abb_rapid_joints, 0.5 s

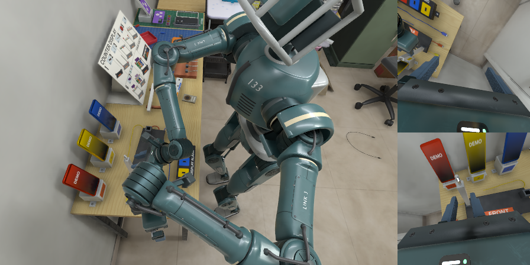R joints 93 -13 -113 83 -128 91 -57, 500 79 167, 72 -26 -65, -34 -94 0, 30. L joints 101 60 -84 101 98 -104 43, 445 307 313, -1 1 -100, 0 100 1, 110. Torso joints 460. Base. Camera 409 456 906, -18 -51 -84, -97 24 6
T_ROB_R: MoveAbsJ [92.7,-12.6,-113.5,83.0,-128.4,91.2,-57.0], vmax, fine, tool0;
T_ROB_R: g_MoveTo 30.3;
T_ROB_L: MoveAbsJ [100.7,60.0,-84.3,101.4,98.3,-104.3,42.5], vmax, fine, tool0;
T_ROB_L: g_MoveTo 110.0;
Set_torso [460.4];
Set_base [0.0,0.0,0.0];

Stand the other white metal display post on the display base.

T_ROB_R: MoveAbsJ [101.1,-4.1,-104.0,92.4,-120.3,95.9,-57.3], vmax, fine, tool0;
T_ROB_R: g_MoveTo 27.3;
T_ROB_L: MoveAbsJ [100.7,59.9,-84.3,101.4,98.3,-104.3,42.6], vmax, fine, tool0;
Set_base [-0.1,-0.1,0.0];
